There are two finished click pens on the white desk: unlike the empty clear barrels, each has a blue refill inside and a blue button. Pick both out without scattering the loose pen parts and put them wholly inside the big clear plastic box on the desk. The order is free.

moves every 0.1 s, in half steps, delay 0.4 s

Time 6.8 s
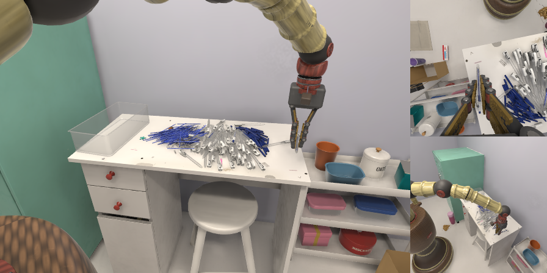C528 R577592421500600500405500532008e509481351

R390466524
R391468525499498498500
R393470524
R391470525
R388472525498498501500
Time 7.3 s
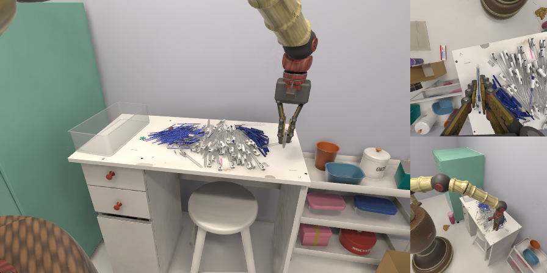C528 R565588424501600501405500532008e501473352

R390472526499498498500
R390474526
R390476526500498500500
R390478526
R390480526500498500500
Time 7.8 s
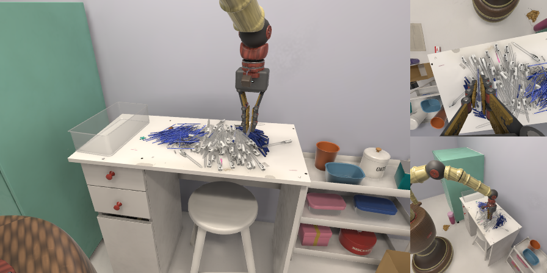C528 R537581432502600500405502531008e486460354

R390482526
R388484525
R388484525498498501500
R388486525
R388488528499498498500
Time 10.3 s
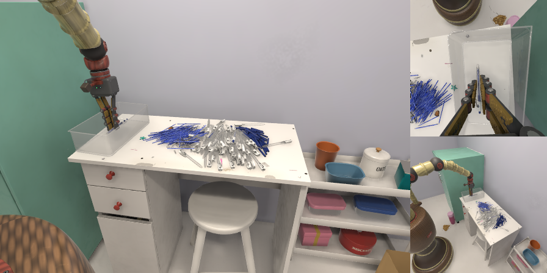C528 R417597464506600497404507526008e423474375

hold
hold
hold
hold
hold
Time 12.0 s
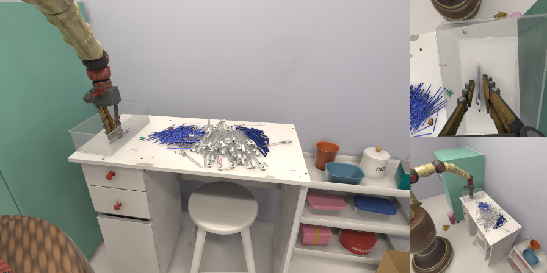C528 R417604464507600497404507526021e423478376

R566406495496498501495
R596440493
R611470493496498501500
R619494490496498501500
R620498491496498501500
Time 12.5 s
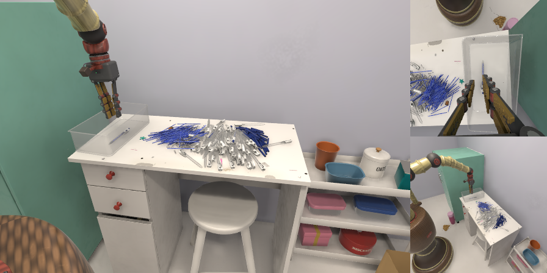C528 R422580463506600498403507525021e425465371

R619498490497498500500
R620500491496496498500
R620502491496496498500
R620504491496498501500
R620506491497498500500
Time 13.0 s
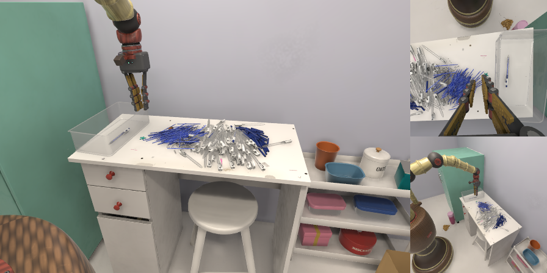C528 R450575462505600494403506524016e439461370

R620508489497498500500
R619508490497498500500
R620508491497498500500
R619510493497498500500
R617512491497498500500
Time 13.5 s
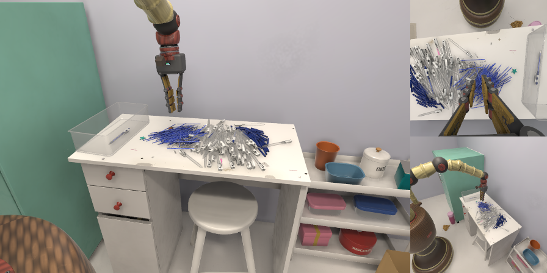C528 R481577460505599491402506521016e455466371

R617512491496496498500
R613512489
R597510492499498498500
R576508492
R542502494
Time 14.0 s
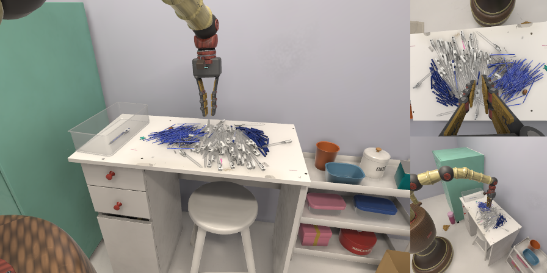C528 R511580459503599488402506519016e471477373

R515498493
hold
hold
hold
R500522497501498502500
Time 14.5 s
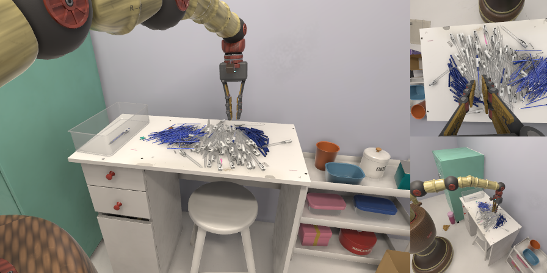C528 R530583458504599486402506517016e483492374

R502546496
R504562492500498503500
R504554492
R500540490
R498530488
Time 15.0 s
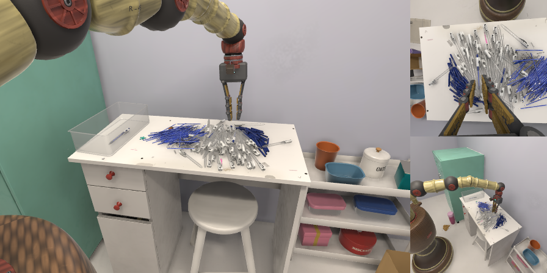C528 R530585458504599487402506517016e483492374

R498520491
R498516491
hold
hold
hold
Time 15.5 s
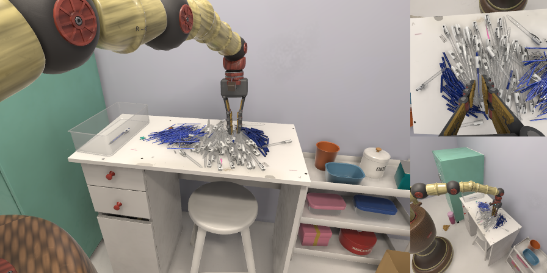C528 R531598457503599486401505516016e484501375

R498496494500500500491
hold
hold
hold
hold
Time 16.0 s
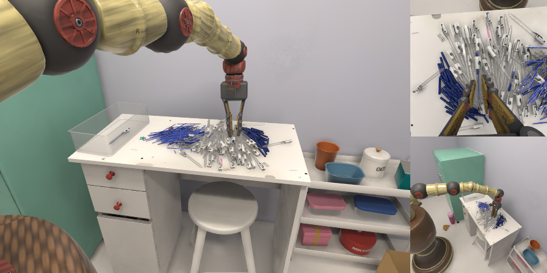C528 R531600457503599486401505516016e484502375

hold
R499494493501500502497
hold
hold
R495484497
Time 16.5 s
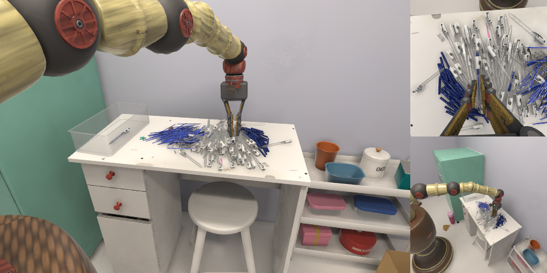C528 R531600457503599486401505516009e484503375

R492472496
R487454497
R486446496
R485436497
R483436496
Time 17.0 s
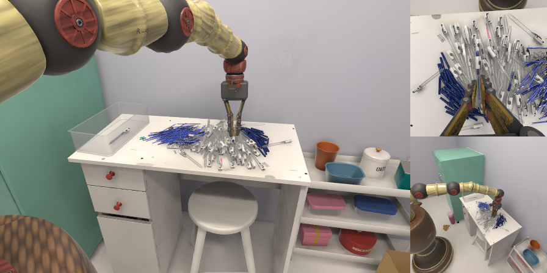C528 R531599457502599487401504516008e484502374

R487454497
hold
hold
hold
hold
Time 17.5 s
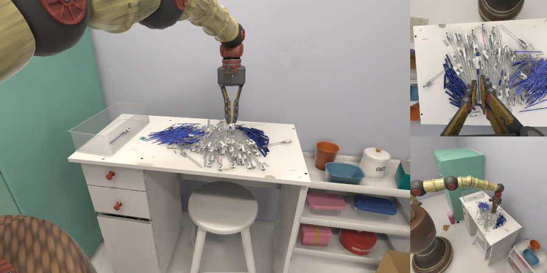C528 R528585457503599487401505516008e482492374

hold
hold
R496494493
hold
hold
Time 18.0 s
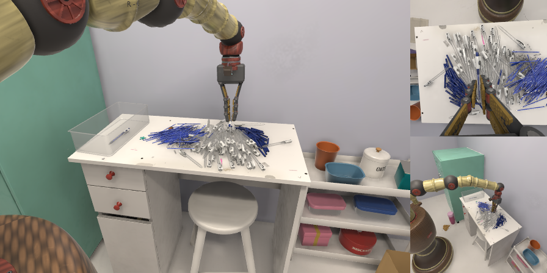C528 R528585458502599487401504516008e482491374

hold
R461488503503500500500
R424478511503502500500
R393468518506504501500
R389470519507504502500
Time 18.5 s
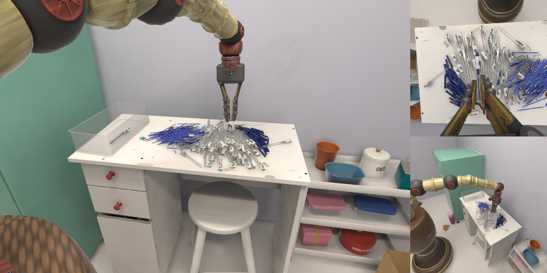C528 R527585457502599487401504516008e482490373

R390474521505504503500
R390476521504504505500
R390478524505504503500
R389478522505502503500
R387480521505502503500
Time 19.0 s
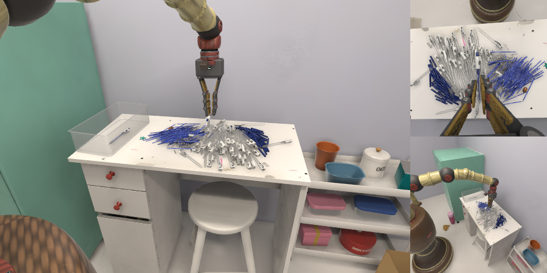C528 R507580462501600491402503518008e472479373

R389482522505504503500
R389484522505504503500
R389486519505504503500
R389488519505502503500
R389488522505502503500
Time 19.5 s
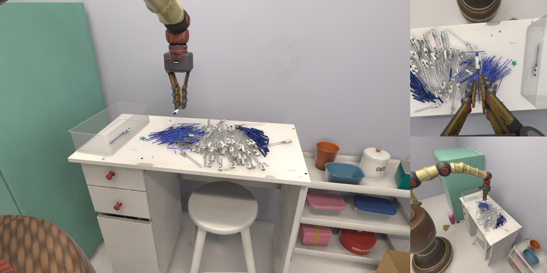C528 R479576468499600494402500521008e459472374

R389490522505504503500
R389492522505504503500
R389494522505504503500
R389496522505502503500
R390508521505502503500
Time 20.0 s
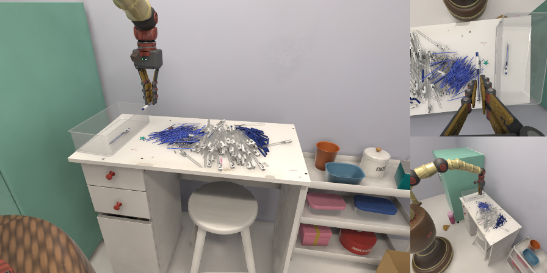C528 R451574475497600499403497524008e445470375

R397524520505502503500
R418556514
R445580509504502502500
R473596502
R492592499
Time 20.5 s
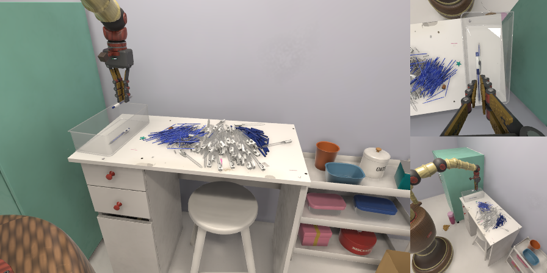C528 R423575481495600503404494526008e432473377

R500574497
R502556496
R501538494
R501526494500500500513
R499512496
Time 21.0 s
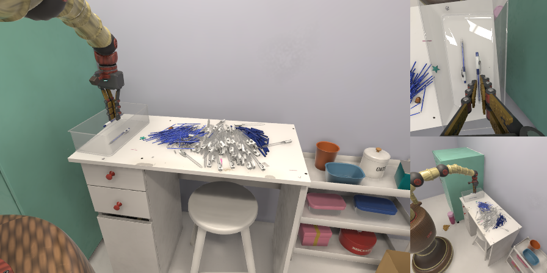C528 R413596484494600504404493527008e426487381

hold
hold
hold
hold
R502496496
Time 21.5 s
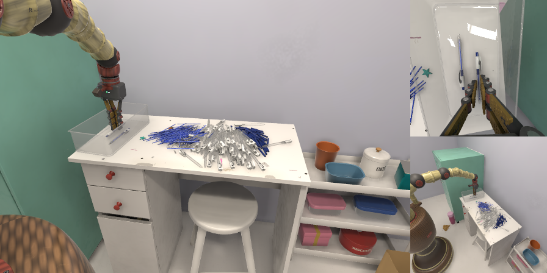C528 R413604483494600504404493527008e426495383

hold
hold
hold
R499468496
R499438496
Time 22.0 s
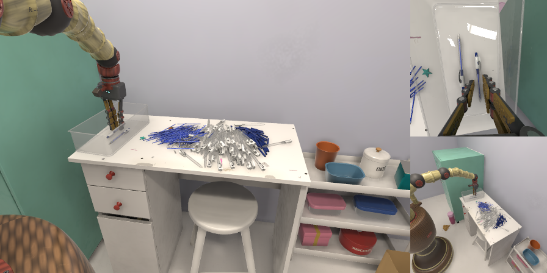C528 R413604483494600504404493527021e426495383

R499404498
R499396493500500500539
R501388492
R500390484
R504400461
R505416434
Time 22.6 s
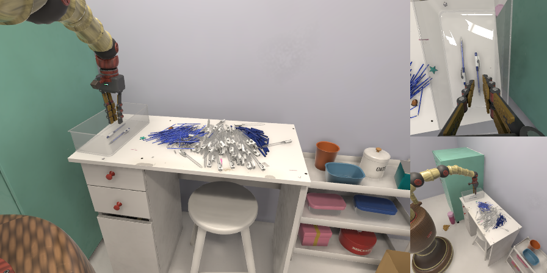C528 R413595483494600504404493527021e426488381

R508434416
R509450417
R507474445
R502490477
hold
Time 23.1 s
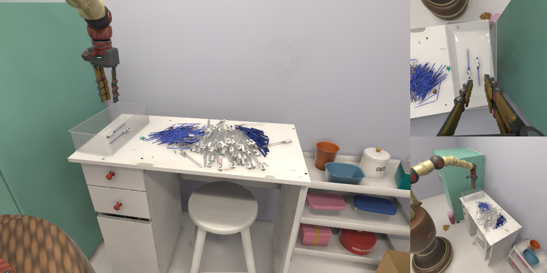C528 R414570477494600505404493527034e427466373

hold
hold
hold
hold
R500496497
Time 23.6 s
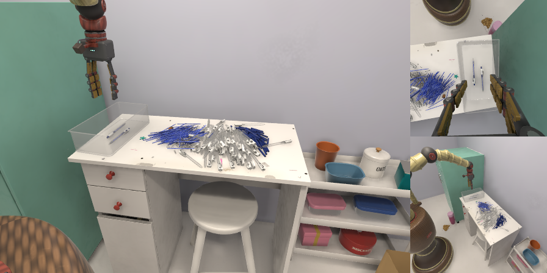C528 R415564466494600504404493527060e427454366

R502496499
hold
hold
hold
hold
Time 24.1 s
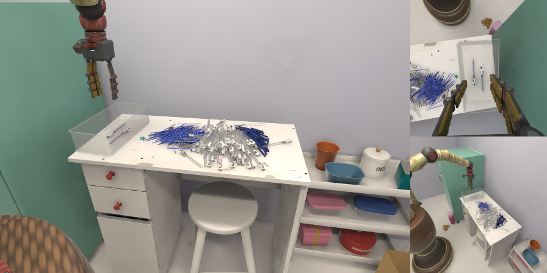C528 R415564466494600504404493527060e427454365

hold
hold
hold
hold
hold
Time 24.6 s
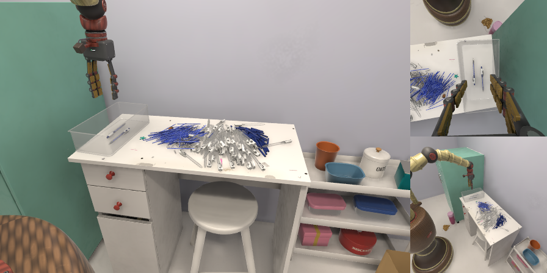C528 R415564466494600504404493527060e428454366

hold
hold
hold
hold
hold
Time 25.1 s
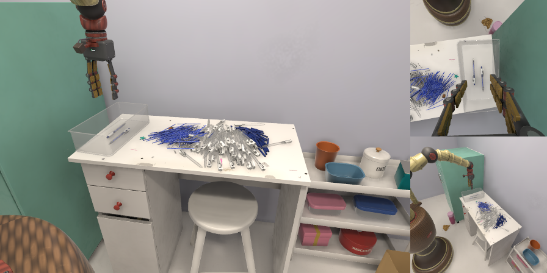C528 R415564466494600504404493527060e428454366

done
